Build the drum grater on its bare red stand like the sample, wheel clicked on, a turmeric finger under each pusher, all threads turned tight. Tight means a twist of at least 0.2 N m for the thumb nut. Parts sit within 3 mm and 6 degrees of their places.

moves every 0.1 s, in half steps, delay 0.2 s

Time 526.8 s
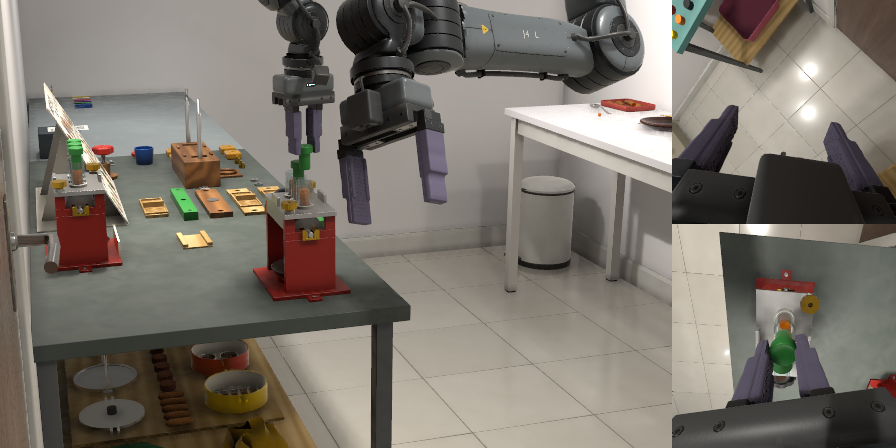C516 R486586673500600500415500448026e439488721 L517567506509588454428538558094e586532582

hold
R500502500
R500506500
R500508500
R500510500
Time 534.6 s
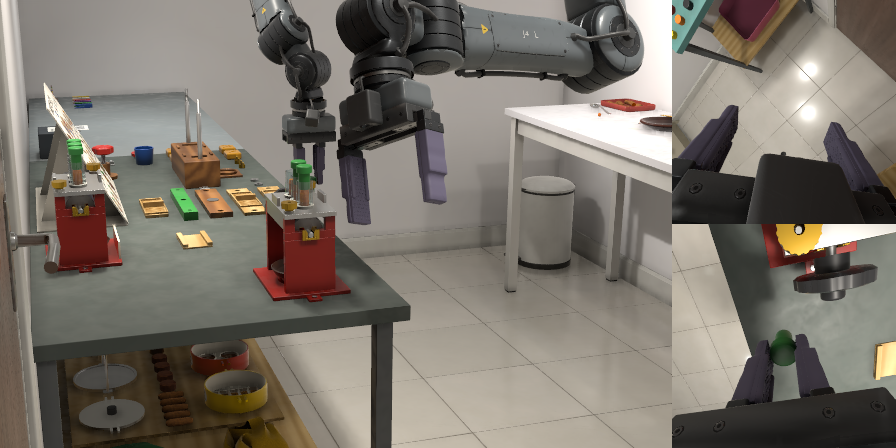C516 R487609723500600499404500471026e455491777 L517567506509588454428538558094e586532582

R485416410
R483426410
R485444418
R490486448e480502437
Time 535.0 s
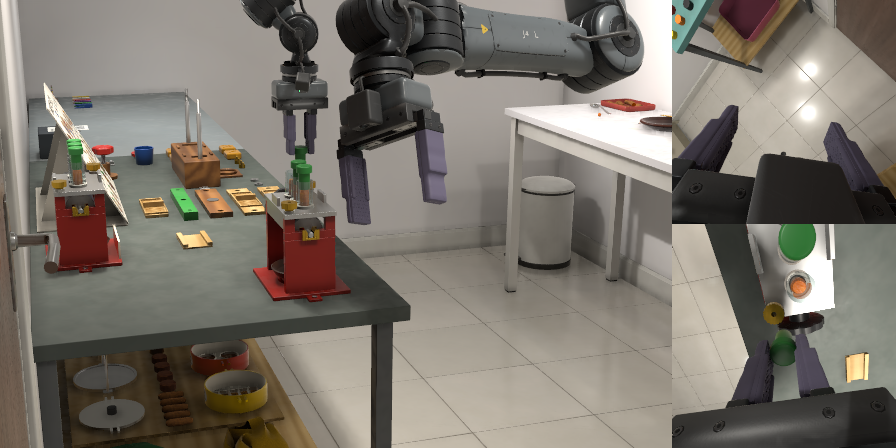C516 R483590703500600499404499471026e447490763 L517567506509588454428538558094e586532582

R495524478
R500526496
hold
hold
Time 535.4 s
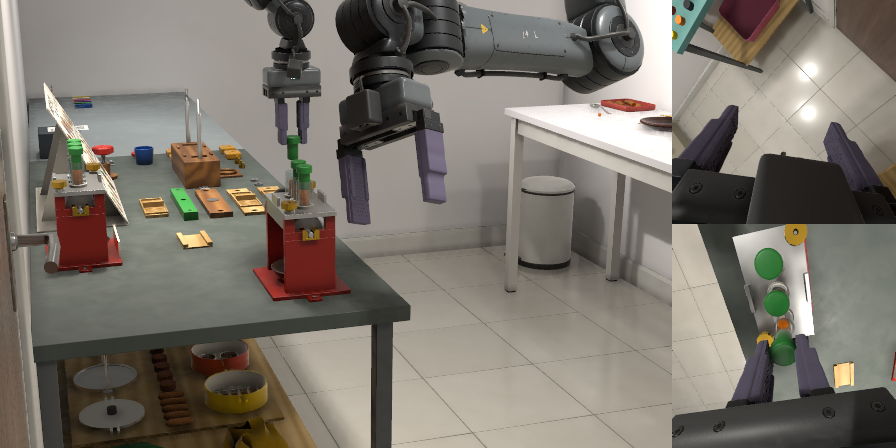C516 R481585692500600500404500471026e442491750 L517567506509588454428538558094e586532582

hold
R500502500
R500504500
R502508500
R502510500
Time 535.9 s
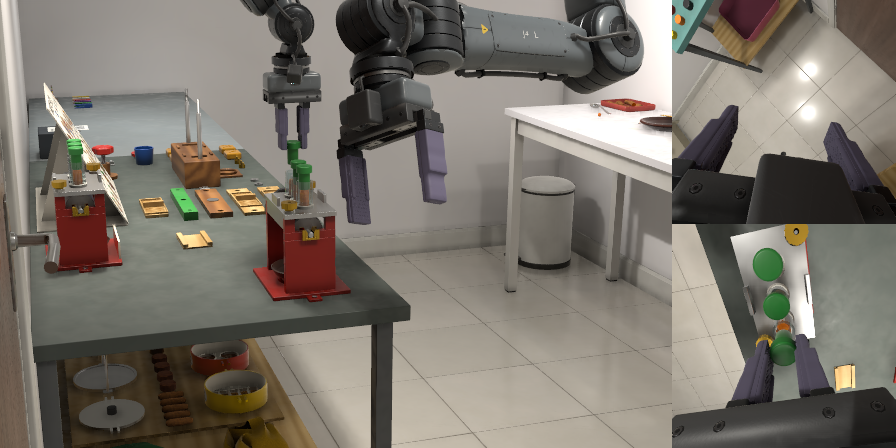C516 R481587692500600500404500471026e443492750 L517567506509588454428538558094e586532582

R500510500
R498510500
R500512500
R500512500
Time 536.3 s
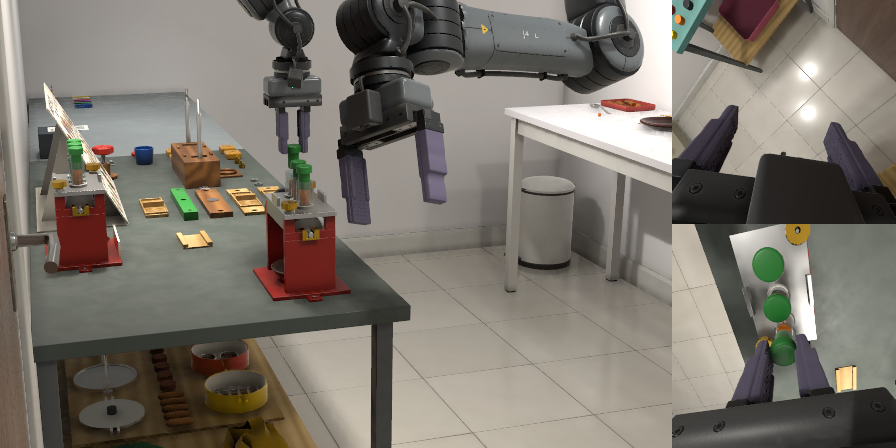C516 R481589692500600500404500471026e443493750 L517567506509588454428538558094e586532582

R500512500
R500510500
R500510500
R500510500
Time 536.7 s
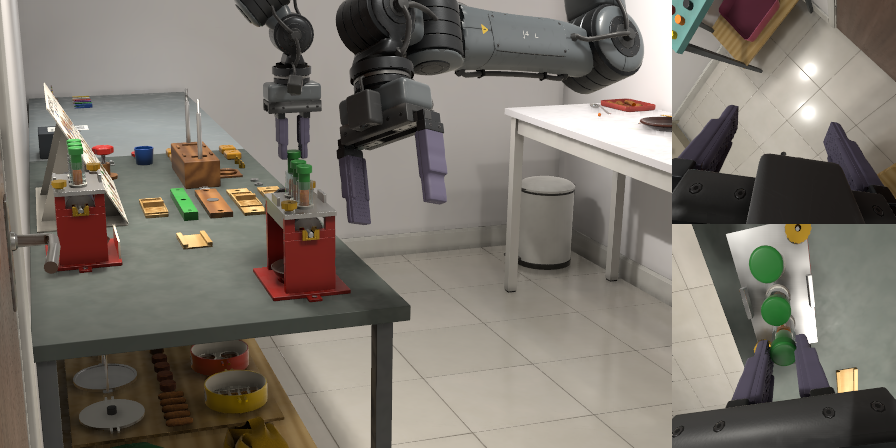C516 R481591692500600500404500471026e444494750 L517567506509588454428538558094e586532582

R500508500
hold
hold
R500500500500500500510
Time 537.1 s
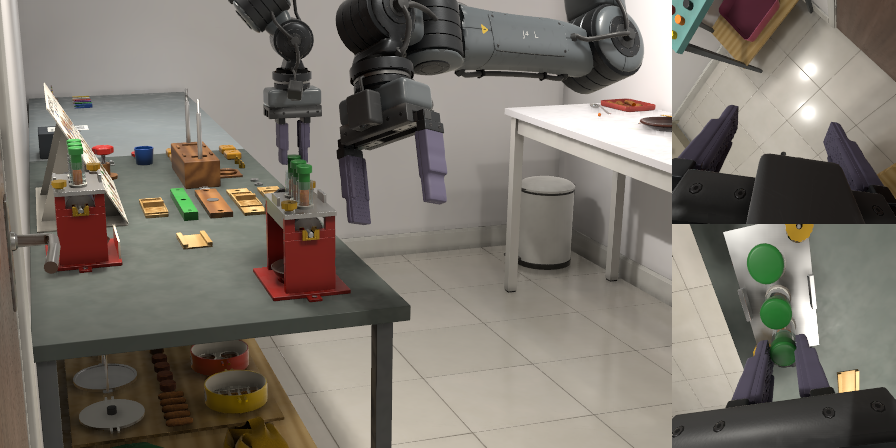C516 R481593692500600500404500471026e444495750 L517567506509588454428538558094e586532582

hold
hold
hold
hold
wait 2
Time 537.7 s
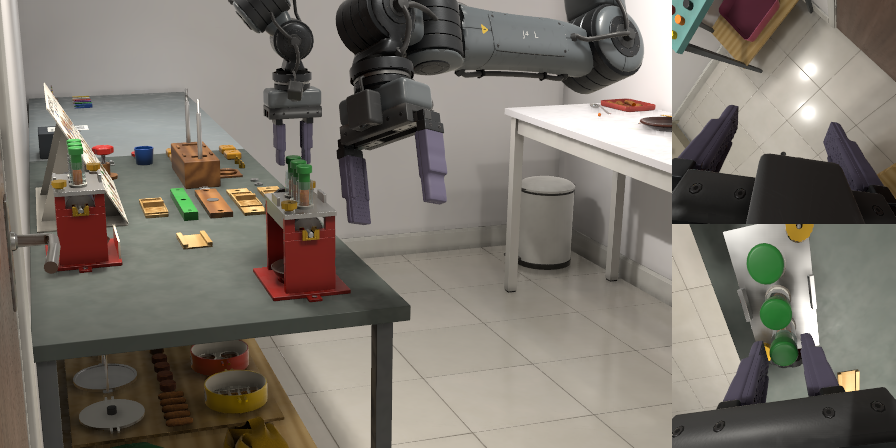C516 R481594692500600500404500471036e444495750 L517567506509588454428538558094e586532582

hold
R500478500
R500454498500500500540
R502432492500500500540
R507422480500500500540e471450457
R513430456500500500540e461436411
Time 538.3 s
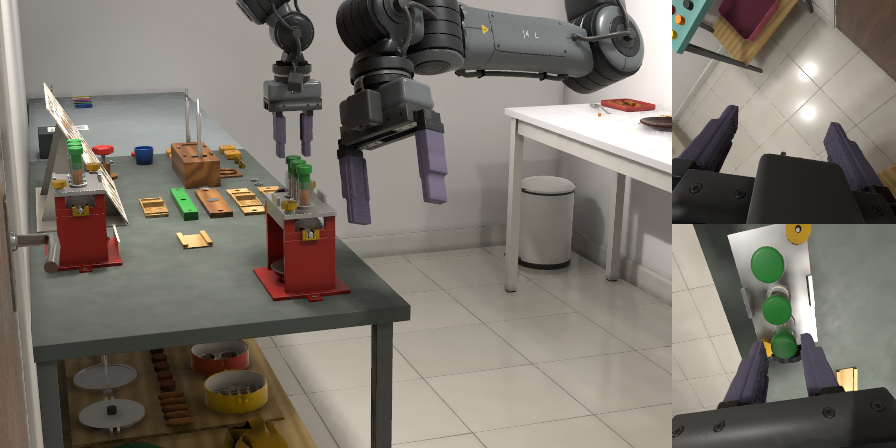C516 R481589691500600500404500471036e443493750 L517567506509588454428538558094e586532582

R516448439502500500540e466438383
R518466443502500500540e479448395
R515478460502500500531e488458424
R507490480e497480460
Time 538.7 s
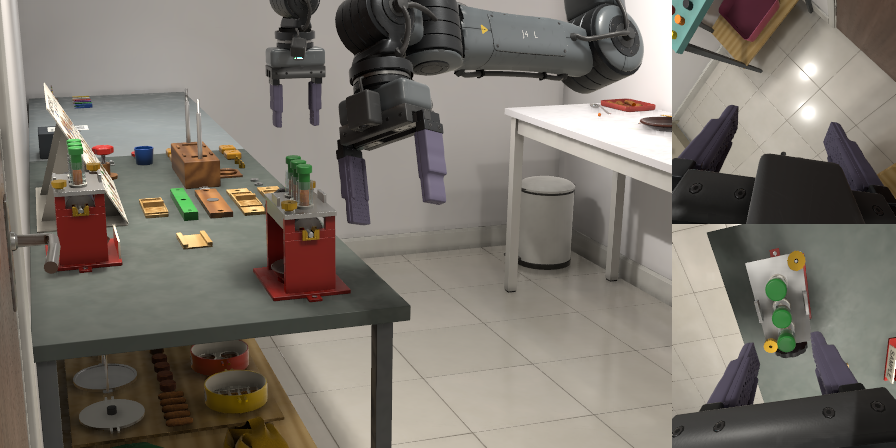C516 R483574683500600499404500472063e436482734 L516567506509588454428538558094e586532582

Re498492488
R500500500
hold
hold
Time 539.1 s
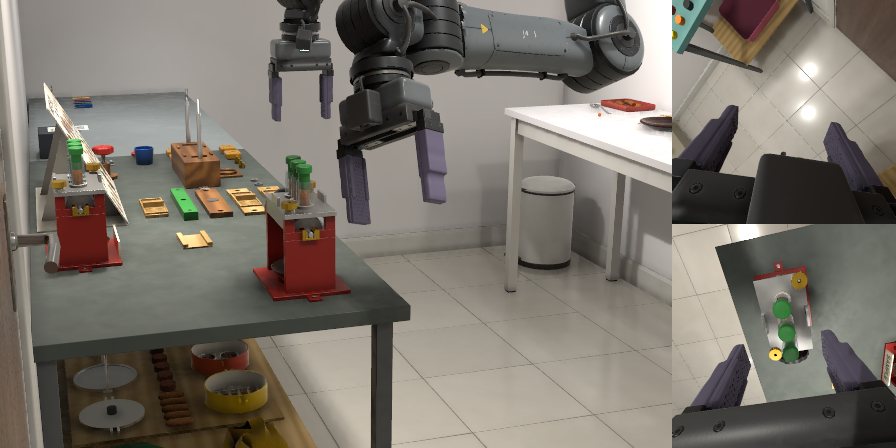C516 R485571677500600500404500472080e435476723 L517567506509588454428538558094e586532582

hold
hold
hold
hold
